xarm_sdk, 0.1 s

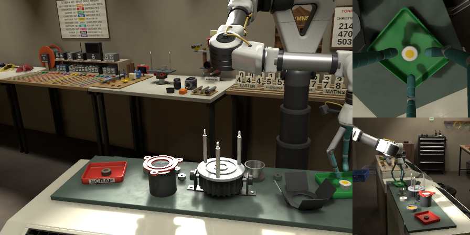R 525 25 902, 0 0 -100, -37 93 0, 52, tips 0 -33 199, 28 16 199, -28 16 199. Base. Camera 1385 -335 1364, -94 -12 -32, -11 99 -5
arm.set_servo_cartesian([525.4, 25.5, 902.4, -180.0, 0.1, -158.4])
arm.set_gripper_position(251)
arm.move_thumb(0.0, -32.6, 198.8)
arm.move_index(27.7, 16.1, 199.2)
arm.move_middle(-27.8, 16.1, 199.1)
base.move(0.0, 0.0, 0.0)

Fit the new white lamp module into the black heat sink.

arm.set_servo_cartesian([525.7, 22.7, 894.3, -180.0, 0.1, -158.4])
arm.set_gripper_position(252)
arm.move_thumb(0.0, -32.7, 198.8)
arm.move_index(27.8, 16.2, 199.1)
arm.move_middle(-27.6, 16.1, 199.1)
base.move(0.0, -0.1, 0.0)
